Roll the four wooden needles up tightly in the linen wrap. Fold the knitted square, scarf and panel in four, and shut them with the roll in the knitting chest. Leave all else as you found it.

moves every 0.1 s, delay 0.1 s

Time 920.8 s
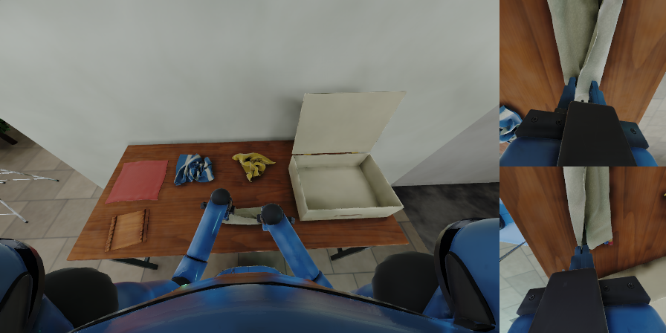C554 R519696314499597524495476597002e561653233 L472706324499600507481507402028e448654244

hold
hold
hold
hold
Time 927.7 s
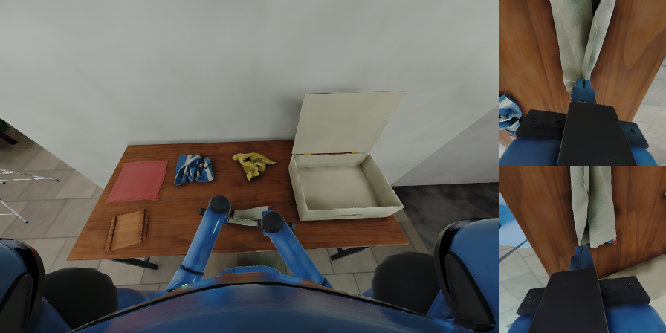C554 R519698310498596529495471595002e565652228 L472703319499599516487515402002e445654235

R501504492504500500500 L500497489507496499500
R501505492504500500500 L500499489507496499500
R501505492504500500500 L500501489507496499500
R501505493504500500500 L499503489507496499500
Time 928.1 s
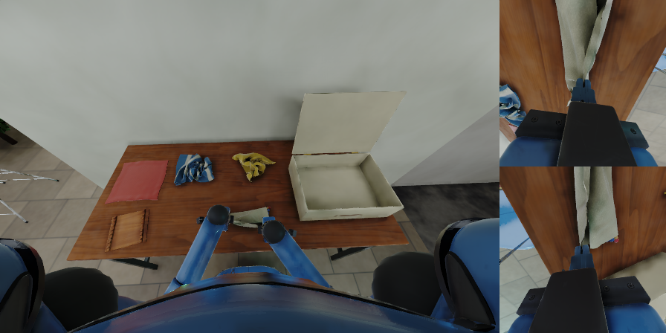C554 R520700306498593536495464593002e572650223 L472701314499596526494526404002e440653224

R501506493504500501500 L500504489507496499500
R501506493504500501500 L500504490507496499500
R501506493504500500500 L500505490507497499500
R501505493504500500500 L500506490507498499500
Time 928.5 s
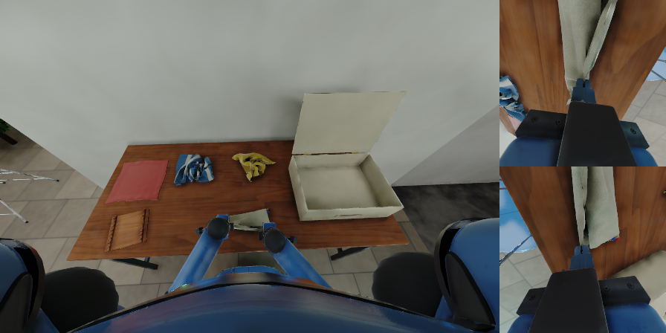C554 R520703303498591541496459591002e577648220 L472703309498593536500536407002e434651217

R501506493504500500500 L500507491506498500500
R501507494504500500500 L499508492506498500500
R501507495504500500500 L500507493506499499500
R502506495503500500500 L500506493505499499500
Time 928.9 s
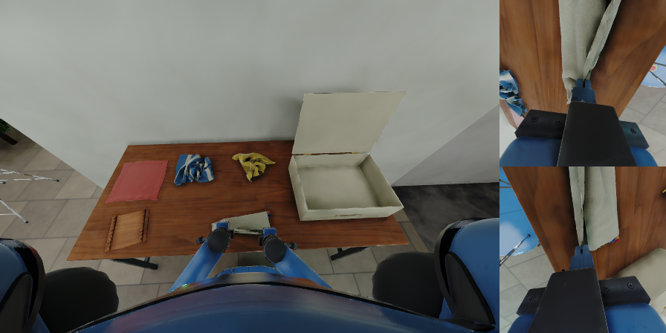C554 R521705301498589546496454589002e581647220 L472706306497590544503544410002e429649213

R501504497502500500500 L500505494504499500500
R500503498502500500500 L500505496503499500500
hold
hold
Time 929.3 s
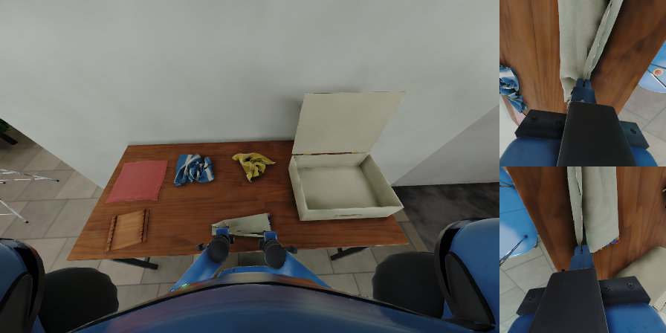C554 R521708299498587550496450586002e584646220 L472709303497586550504550414002e425647211

hold
hold
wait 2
L500502500
L500504500500500500512
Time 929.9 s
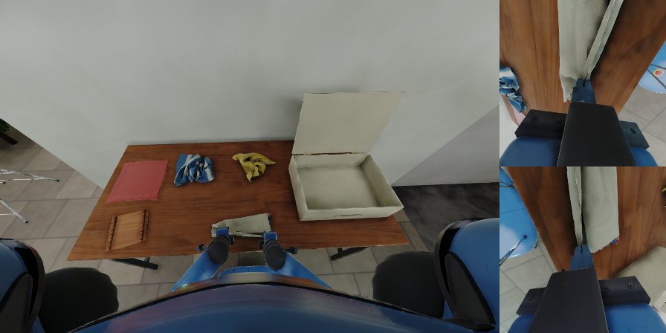C554 R521708299498587550496450587002e584646220 L472709303497587550504550414002e425647211

L500504500
L499503500500500500524
hold
hold
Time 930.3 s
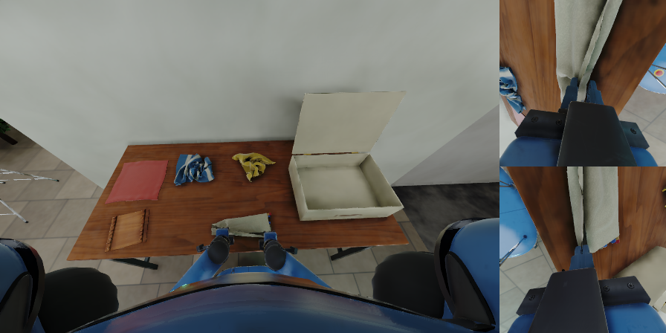C554 R521708299498587550496450587002e584646220 L472710303498586550504550414026e425647211

hold
hold
hold
hold
L500498498
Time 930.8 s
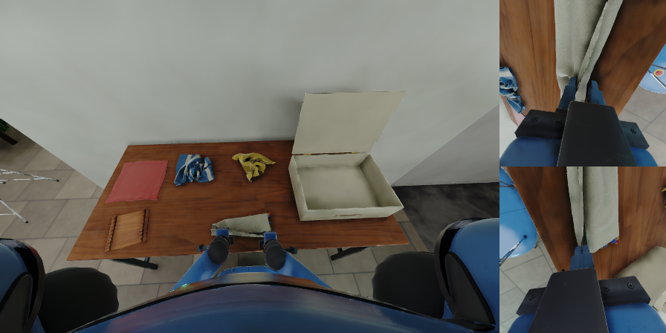C554 R521708299498587550496450587002e584646220 L472710303498586550504550414026e425647211

L501495496
L501492494
L500489493
L498488493498500500500
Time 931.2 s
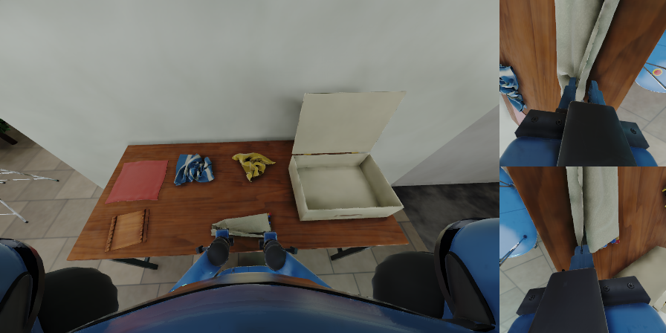C554 R521708299498587550496450587002e584646220 L472707301497586550504550414026e422646210

L496487494496500500500
L493487496495500500500
L490488498494500500500
L489488498493500499500
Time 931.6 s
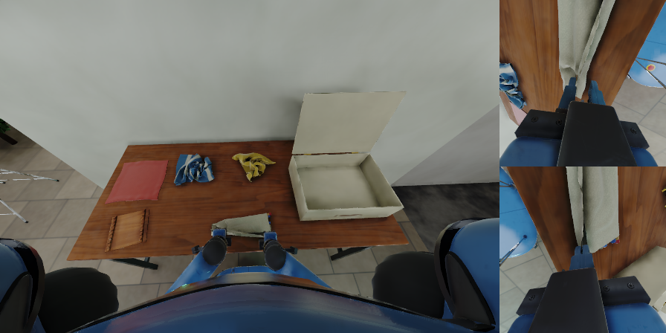C554 R521708299498587550496450587002e584646220 L469701299498590544504544410026e424646208

L489488499492500499500
L490489499493500500500
L491491500494500500500
L493493500495500500500
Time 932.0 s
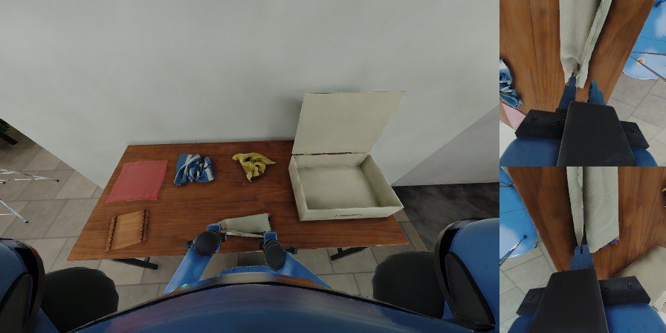C554 R521708299498587550496450587002e584646220 L465697298499594535505535406026e429647206

L495494500497500500500
hold
hold
hold
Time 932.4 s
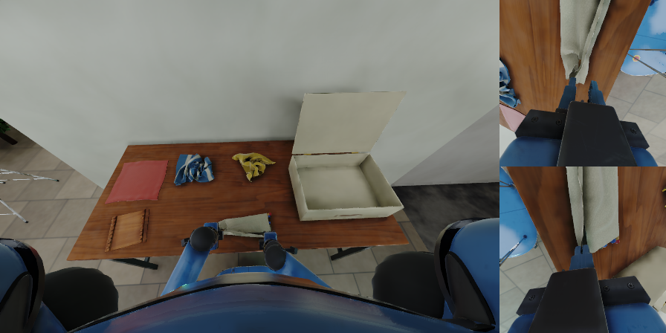C554 R521708299498587550496450587002e584646220 L463695298499595531504531405026e433647207

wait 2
R501502498499500500500
R501504496498500500500
R500505494497500500500
R500506493496500500500 L500500500499500500500
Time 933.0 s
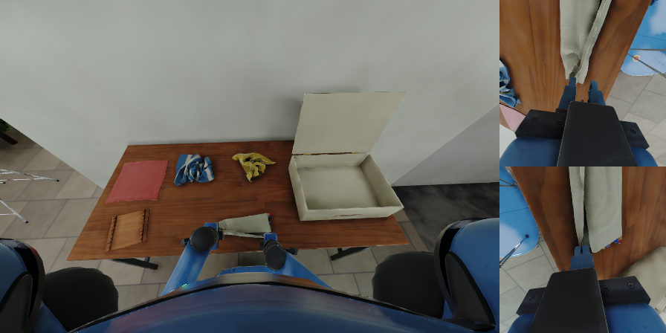C554 R521709297498588547496453588002e584646220 L463695298499595531505531405026e433647207

R500507492496500500500
R500507492
R501505494499500500500
R501503496499500500510
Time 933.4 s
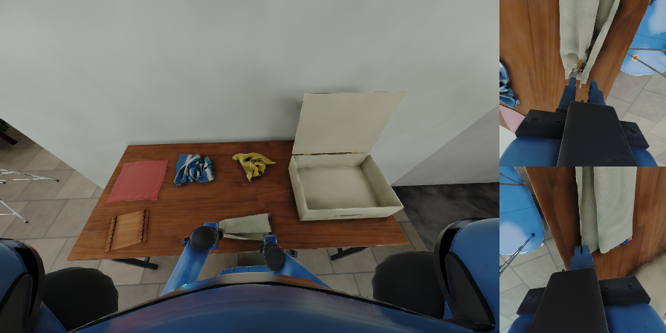C554 R522712294498590544496456590002e585646220 L463695298499595531504531405026e433648207

hold
R500500499
hold
hold
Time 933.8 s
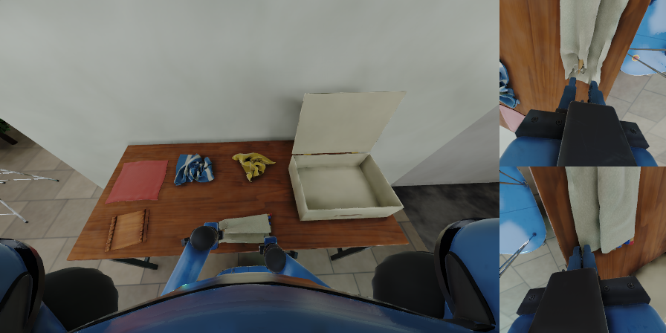C554 R522712294498590543496456590012e585646220 L463695298499595531505531405026e433648207

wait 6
R500500497
R500499493500500500503
R500495491498500500500
R501491492496500500508
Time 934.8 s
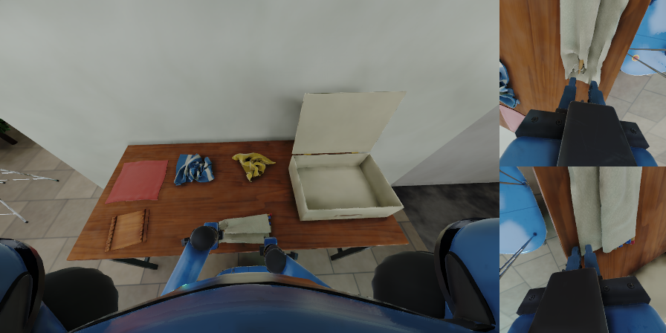C554 R522712292498590543496457590012e587645220 L463695298499595531505531405026e433648207

R500486496494500500500
R500484500492500499500
R500487508492500499500
R499492514492500500505
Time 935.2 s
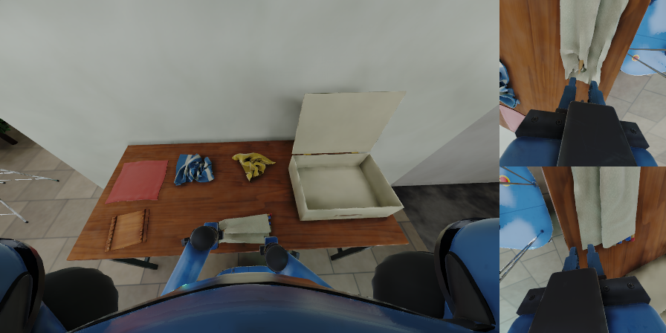C554 R522706291498594534495466594020e582646219 L463695298499595531504531405026e433648207

R500495517492500500500
R500496518492500499500
R500496517493500499500
R500496517493500500504
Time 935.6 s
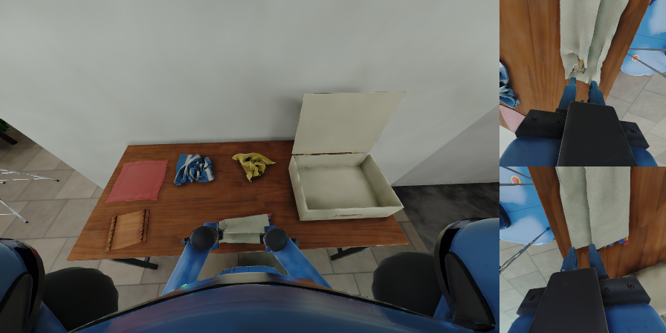C554 R522704298499597523495477597025e570650223 L463695298499595531505531405026e433648207

R500496517493500500500
R500497517493500499500
R500502513494500499500
R499507509494500500500
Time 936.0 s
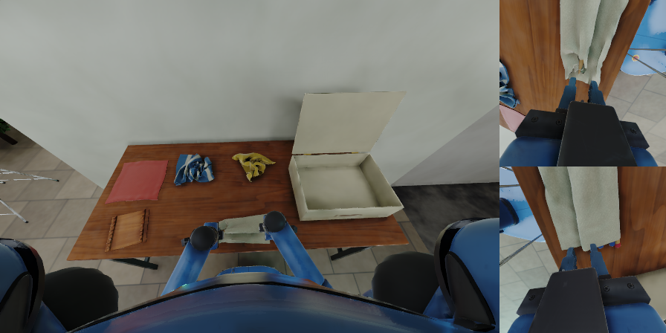C554 R522703306499599512495488599029e562653231 L463695298499595531505531405026e433648207

R500509504496500500500
R500508501498500500500 L500499499
hold
hold
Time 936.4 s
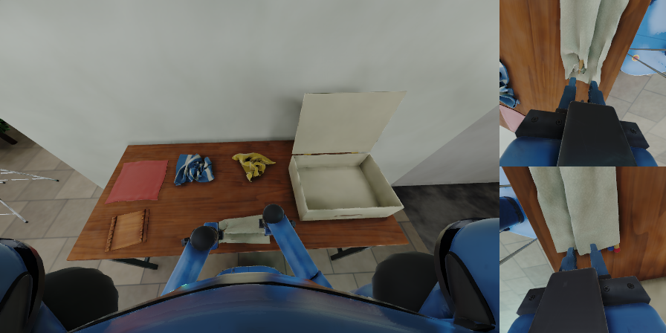C554 R521706307499600507495493600029e560654233 L463695298499595531505531405026e433647207

hold
hold
hold
R500502500499500499500
R500504500 L500500500
